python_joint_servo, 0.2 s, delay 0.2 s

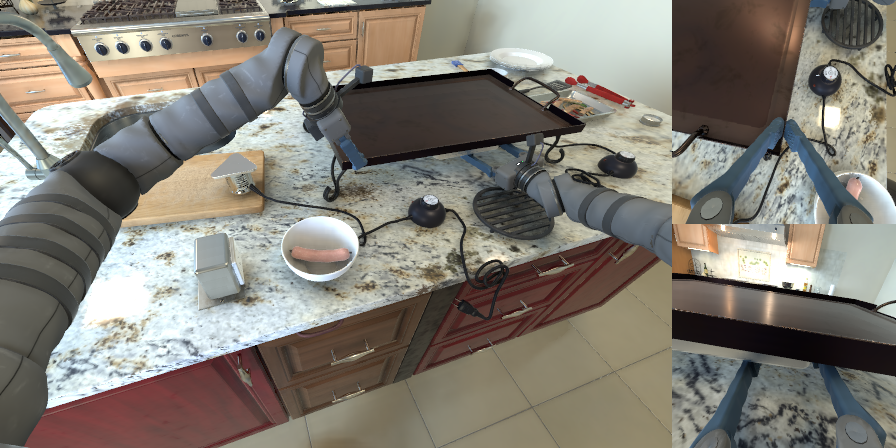R joints 79 37 -111 50 -107 -29 22, 864 -295 64, 89 45 -10, 45 -84 29, 73. L joints 79 25 -65 84 -130 94 -40, 659 28 133, 28 -41 -87, -90 -42 -9, 2. Camera 100 9 513, 69 8 -72, 12 -99 0
right.servo_j([1.385, 0.648, -1.939, 0.881, -1.869, -0.502, 0.381])
right.gripper.move(0.073)
left.servo_j([1.384, 0.442, -1.142, 1.465, -2.266, 1.639, -0.699])
left.gripper.move(0.002)

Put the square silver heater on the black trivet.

right.servo_j([1.369, 0.733, -1.878, 1.115, -1.845, -0.476, 0.190])
right.gripper.move(0.067)
left.servo_j([1.373, 0.426, -1.146, 1.451, -2.274, 1.622, -0.690])
left.gripper.move(0.000)
